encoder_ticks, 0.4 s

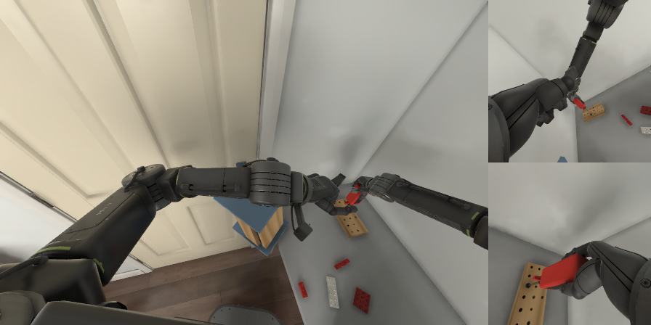R joints 69 56 -102 75 41 -35 60, 590 -411 980, 0 -13 -99, 99 -15 2, 37, tips 9 19 104, 27 65 108, 9 72 108, -12 59 104, -23 56 92. L joints 62 14 -72 125 38 -70 44, 363 -151 1218, 8 -30 -95, -49 82 -30, 0, tips 62 -73 57, 18 -35 53, -1 -75 65, -8 -31 49, -17 -31 46. Torso joints 927. Base. Camera 134 8 1597, 68 8 -73, 12 -99 0
2829,2687,890,2905,2511,1648,2725,37,9,19,104,27,65,108,9,72,108,-12,59,104,-23,56,92,2752,2210,1225,3474,2486,1257,2550,0,62,-73,57,18,-35,53,-1,-75,65,-8,-31,49,-17,-31,46,927,0,0,2048

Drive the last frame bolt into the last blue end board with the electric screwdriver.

2870,2720,891,2961,2537,1608,2700,22,14,51,92,25,54,107,6,49,102,-12,56,104,-23,56,92,2749,2212,1223,3477,2482,1258,2551,0,62,-73,57,18,-35,54,-1,-75,64,-9,-31,49,-17,-31,46,929,0,0,2048
